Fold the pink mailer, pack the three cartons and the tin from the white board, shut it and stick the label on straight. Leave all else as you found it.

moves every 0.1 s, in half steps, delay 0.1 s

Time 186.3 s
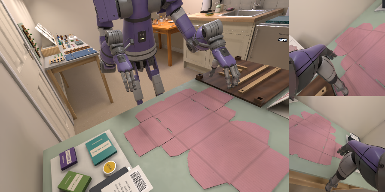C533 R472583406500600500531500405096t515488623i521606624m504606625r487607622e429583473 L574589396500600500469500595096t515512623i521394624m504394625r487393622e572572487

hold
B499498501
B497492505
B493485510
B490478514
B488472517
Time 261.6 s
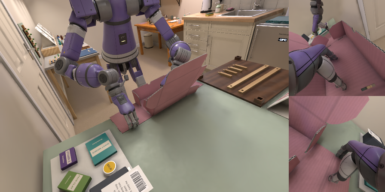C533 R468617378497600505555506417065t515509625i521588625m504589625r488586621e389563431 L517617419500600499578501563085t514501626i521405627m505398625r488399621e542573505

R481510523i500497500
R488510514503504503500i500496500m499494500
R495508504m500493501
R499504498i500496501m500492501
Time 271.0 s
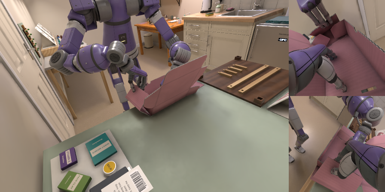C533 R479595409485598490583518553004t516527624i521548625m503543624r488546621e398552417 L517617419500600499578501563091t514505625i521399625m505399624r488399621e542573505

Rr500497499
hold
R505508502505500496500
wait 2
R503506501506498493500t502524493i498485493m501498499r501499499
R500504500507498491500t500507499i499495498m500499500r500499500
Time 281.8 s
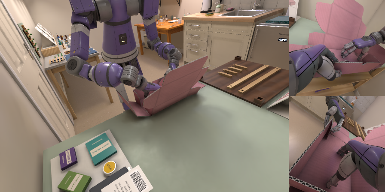C533 R498617409502600500591498541094t515493624i521601626m503602625r487602622e409563423 L516612443427557462451496587010t515466623i521441624m504442624r488444622e510579551

Rm502500501 Lt500501500m500501500
hold
Rt498500500m503500501
Lt500501500
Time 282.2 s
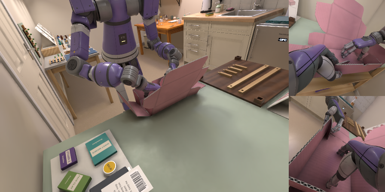C533 R498617409502600500591498541094t515493624i521601626m503602625r487602622e409563423 L516612443427557462451496587013t515468624i521439625m504441625r488444622e510579551

hold
Li500499500
hold
Rt497500500m503499502
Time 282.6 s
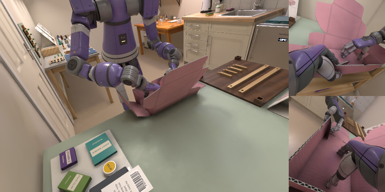C533 R498617409502600500591498541094t516493624i521601626m504602625r487602622e409563423 L516612443427557462451496587014t515469624i521439625m504442625r488444622e510579551

L498502501
hold
hold
hold
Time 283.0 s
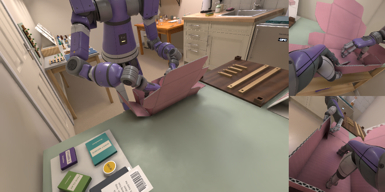C533 R498617409503600500591498540094t516493625i521601626m504602625r487602622e409563424 L515612444427557462451496587015t515470624i521439625m504442625r488444622e509579551

L501500497t500501501i500499501m500498501r500498500
Rt496500499 L504500498t500506501i500493501m500491501r500492500
L506500498t500512500i500486500m500485500r499481500
L506502500t500513500i500486500m500483500r500485500
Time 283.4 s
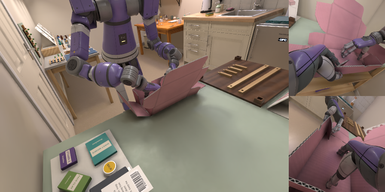C533 R498617409503600500591498540094t515492624i521601626m504602625r487602622e409563424 L516612444427557462451496587022t515473625i521435626m504436626r487439622e510579551

L509500501i500489500r500490500
Rt497501500m502499501 L512500502i500494500r501493500
L515500505i500496500r500495500
Rm502498501 L516500508i500500499
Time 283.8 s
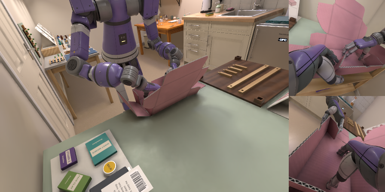C533 R498617409503600500591498540095t515492624i521601626m504602625r487602622e409563424 L518612444427557462451496587047t515484625i521421626m504422626r488424622e511579551

Rt497502501 L520500511i500502500
L525498513500502500500
Rm503498501 L538494519503506503500
L551490524508510503500
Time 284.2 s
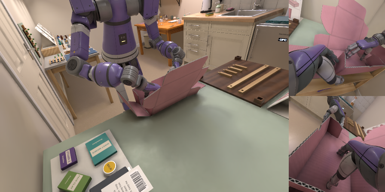C533 R498617409503600500591498540094t514492624i521601626m504602625r487602622e409563424 L522611447427557463452496588048t515484625i521422625m504422626r487422622e514578553

L560478525516514498500
Rt498501500 L560466520522516491500
L561456518526518485500
L555458518528516484500
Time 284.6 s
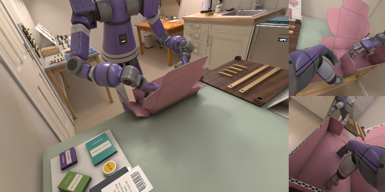C533 R498617409502600500591498540094t514492624i521601626m504602625r487602622e409563424 L534606453426563478461486591047t515484625i521422626m504422626r487422622e528574553

Rm503497502 L535472511519510488500
hold
Rt498502500 L502500499
hold
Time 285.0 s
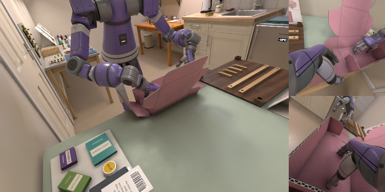C533 R498617409503600500591498540094t515492624i521601626m504602625r487602622e409563424 L540601455429570489465479591047t515484625i521422626m504422626r487422622e540568552

Rt499502500 L506502493498500501500t500502500i500498500m500498500r500497500
L527502467491498499500t500508500i500492500m500492500r500492500
L552502437484494498500t500510500i500490500m500490500r500490500e508520445
Rm502496502 L567502422481492497500
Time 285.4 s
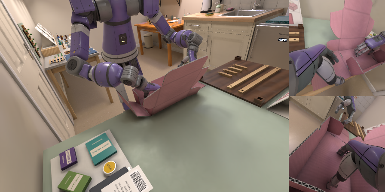C533 R498617409503600500591498540094t515492624i521601626m504602625r487602622e409563424 L544601451430570486464483592056t515489625i521417626m504417626r487417622e540569550

Rt499503501 L570502417480490498500
Rm502496501 L570502419479490496500
L569504420479490496500
L566506419479490496500
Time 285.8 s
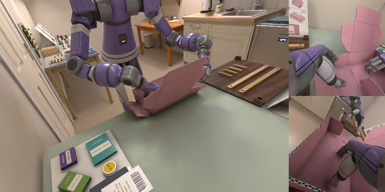C533 R498617409503600500591498541094t515492624i521601626m504602625r487602622e409563424 L559602434432568471458497591068t515494625i521412626m504412625r487411622e543573535

L561514418483492496500
Rm502496502 L546530418490494498500
L532544415495496498500
L501544428
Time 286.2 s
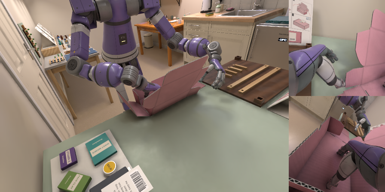C533 R499617409502600500591498541094t515492624i521601626m504602625r487602622e409563423 L570606416434565462454506589068t515494625i521412626m504412625r487411622e546572517

Rm502495502 L476530447
Rt499504501 L458520461
L453512470502498499500
L457502496508496508500
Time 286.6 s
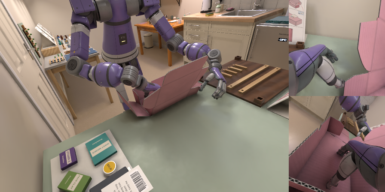C533 R498617409503600500591498541094t515492624i521601626m504602625r487602622e409563423 L565611405435565461454507588068t515494625i521412626m504412625r487411622e544572505

L466492523511494515500t501501500
L468490537509498518500
L463492535504504516500
L456496529502510516500
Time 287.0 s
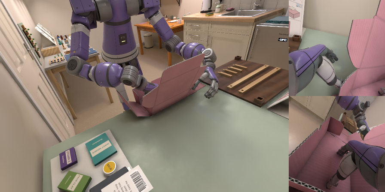C533 R499617409503600500591498541094t515492624i521601626m504602625r487602622e409563423 L557610410430561463452497588067t515494625i521412626m504412625r487411622e541575511

L450502521501512517500
L448504511501512517500
Rm502495502 L446506501500512515500t502503499
Rt500504501 L445506486499510513500
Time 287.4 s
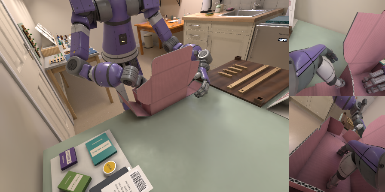C533 R499617409503600500591498541094t515492624i521601626m504602625r487602622e409563423 L546609414421553470460492591067t514493625i521412626m504412625r487411622e538577515

L452506479498508512500t502503500
L471502482t502502500
Rm502494501
L499502498t501499500
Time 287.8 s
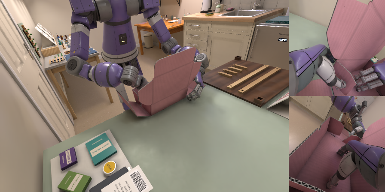C533 R498617409503600500591498541094t515493624i521601626m504602625r487602622e409563424 L538610411416547473465490593070t516497624i521412626m504412625r487411622e535578511

hold
hold
Lt499498501
Rm502494502 Li500505500m500506500r500505500
L497502499t499498500i500511500m500511500r500511500
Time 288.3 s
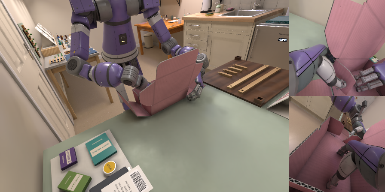C533 R499617409502600500591498541094t515492624i521601626m504602625r487602622e409563423 L538610411416547473465490593070t516497624i521412626m504412625r487411622e535578511

L494502500t499500500i500511500m500512500r500512500
L494500500t499501500i500512500m500512500r500512500
L494500500i500512500m500513500r500512500
L494502500t500496500i500501499m500500499r500505500
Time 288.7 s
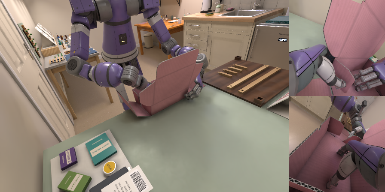C533 R499617409503600500591498541094t515492624i521601626m504601625r487602622e409563423 L537610411416547473465490593057t515496624i521424626m504425626r487424622e534578512

L494502500t501491500i500499499m500497499r500501500
L496500500t501488499i500500499m500498499
L496500500t500490500i500503500r500502500
L494502500t500493500i500505500m500504500r500504500
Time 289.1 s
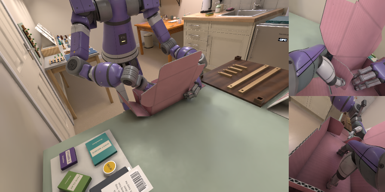C533 R499617409503600500591498541094t515492624i521601626m504602625r487602622e409563423 L536610412416547473465490593049t515490624i521427625m504427625r487429622e534579513

L491502499t500493500i500508499m500504500r500506500
L491502499t501493500i500509499m500505500r500505500
L494500500t501491499i500510499m500505500r500504500
L494500500t501490499i500509499m500505500r500504500
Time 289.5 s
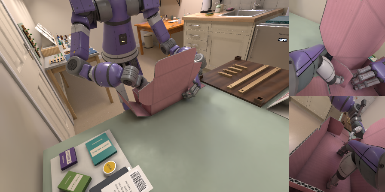C533 R499617409503600500591498541094t515492624i521601626m504601625r487602622e409563423 L535610412416547473464490593037t515483624i521432625m504432625r487435622e533579513

Rt500505501 L494502500t501489498i500509498m500506499r500504500
L492502501t501489498i499510498m500506499r500505500
Lt501490498i499510498m500506499r501504499
L494500500t501491498i499510498m500506499r501505498
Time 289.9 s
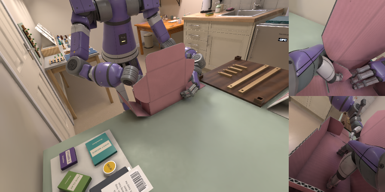C533 R499617409503600500591498541094t515492624i521601626m505601625r487602622e409563423 L534610412416547473464491593020t515474623i521440624m504438624r487439622e533579514

Rm500494502 Lt501491498i500510497m500506499r501505498
L494502500i500508498r500502499
Rm499494502 Lt499498500i500505499m500503500r499500500
Lt499503501i500502500m500501500
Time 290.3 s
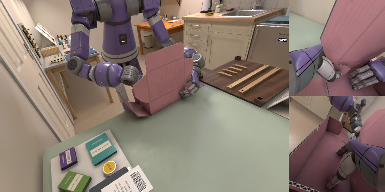C533 R498617409503600500591498541094t515492624i521601626m506601625r487602622e409563424 L533610412416547472464491593008t516466622i520444624m504443624r488443621e532579514

Rm498494502 Lt498506502i500501500r500499501
Rt500506502 Lt499506501i501501500
Lt499505501i501501500m500500501
Rm498495502 Li500501500
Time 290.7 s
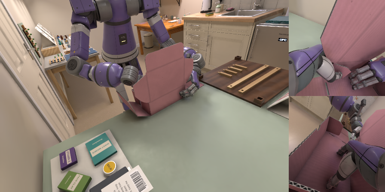C533 R498617409503600500591498542094t515492624i521601626m505601625r487602622e409563424 L533610412416547472464491593014t515472624i521443625m504442624r488442622e532579514

Rt501507502 Lt501502500i500501500
Lt501501500i500501500
Rm498495502 Lt501501500m500500499
Li500501500
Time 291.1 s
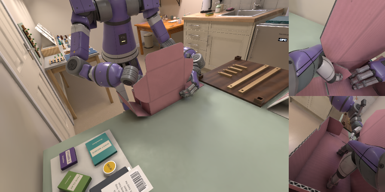C533 R498617409503600500591498542093t514492624i521601626m505601625r487602622e409563424 L533610412416547473464491593020t514476624i521441625m504441626r488442622e532579514

hold
Rt501506501 Li500501500m500501500
L498502501i500501500
Rm498495502 Lt500501500i500500499m500499500r500499500
